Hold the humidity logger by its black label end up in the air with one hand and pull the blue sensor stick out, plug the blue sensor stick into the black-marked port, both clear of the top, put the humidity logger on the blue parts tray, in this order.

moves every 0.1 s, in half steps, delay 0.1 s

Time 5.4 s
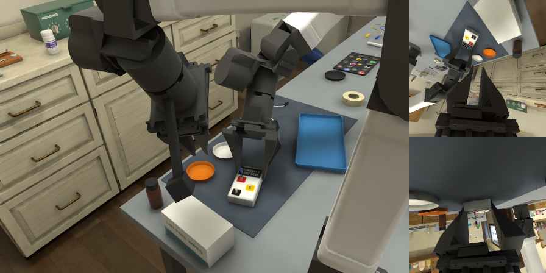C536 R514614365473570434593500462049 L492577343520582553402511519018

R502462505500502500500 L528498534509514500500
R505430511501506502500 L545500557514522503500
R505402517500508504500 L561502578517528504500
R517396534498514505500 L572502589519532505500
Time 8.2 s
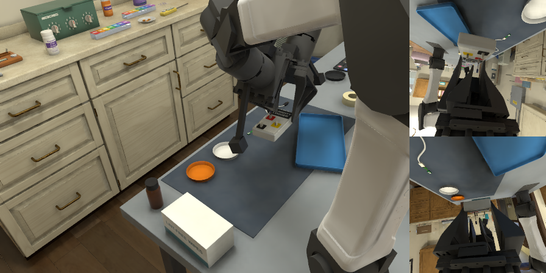C536 R532595387456571446577498436049 L530585388549559564423494564018

hold
hold
hold
hold
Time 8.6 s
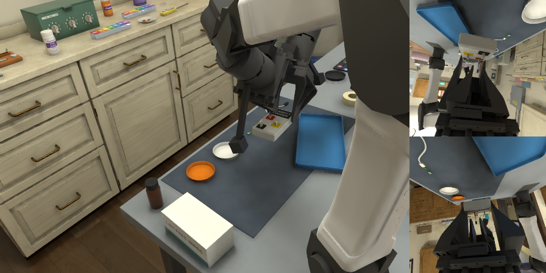C536 R532595387456571446576498436049 L530585388549559564423494564018

hold
hold
hold
hold
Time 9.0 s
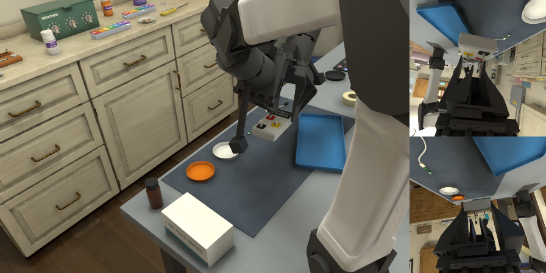C536 R532595387456571446576498436049 L530585388549559564423494564018

hold
hold
hold
hold
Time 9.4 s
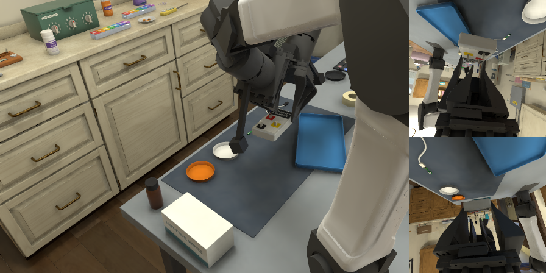C536 R532595387456571446576498436049 L530585388549559564423494564018

hold
hold
hold
hold
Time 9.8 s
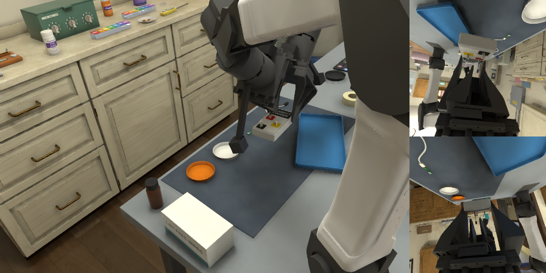C536 R532595387456571446576498436049 L530585388549559564423494564018

hold
hold
L502504504499502498500
L498502505501504497500
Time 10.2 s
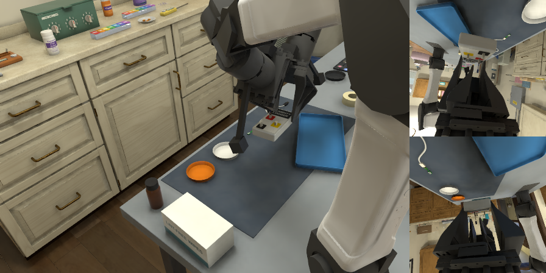C536 R532595387456571446576498436049 L530585388549559564423494564018

hold
L502500504499502498500
hold
L497500503499500498482
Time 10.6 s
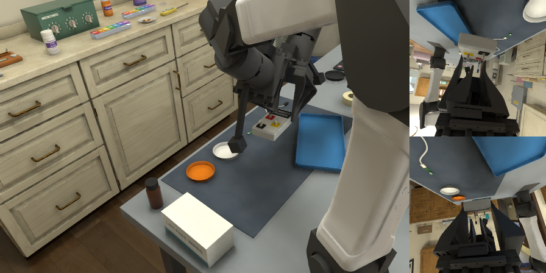C536 R532595388456571446576498435049 L530585389551558563424495565018

hold
hold
hold
L501500502
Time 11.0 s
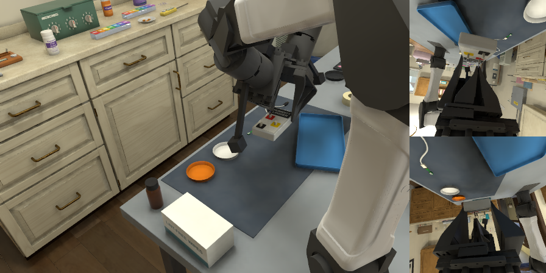C536 R532595388456571446576498435049 L529585389551558563424496565002

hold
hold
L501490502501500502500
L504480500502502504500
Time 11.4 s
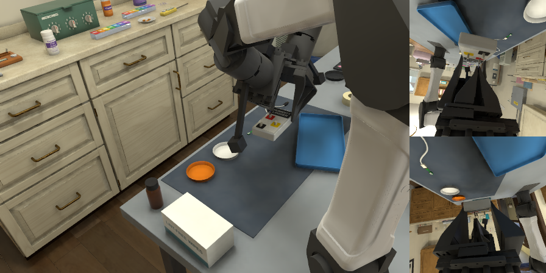C536 R532595388456571446576498435049 L530585389551558563424496565002

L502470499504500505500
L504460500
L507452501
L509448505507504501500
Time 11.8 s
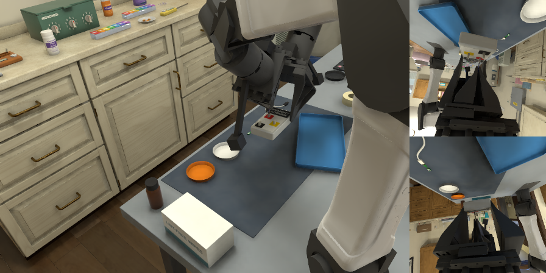C536 R531594387455570444577498436049 L529583388549560563424495564003

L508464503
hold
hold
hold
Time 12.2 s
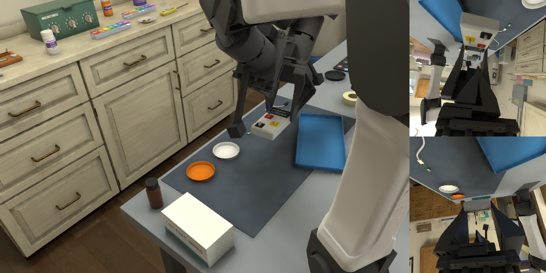C536 R531594387455570444577498436049 L529578389549560564424493565000

hold
R500500500500500500500 L500500500500500500516
hold
hold
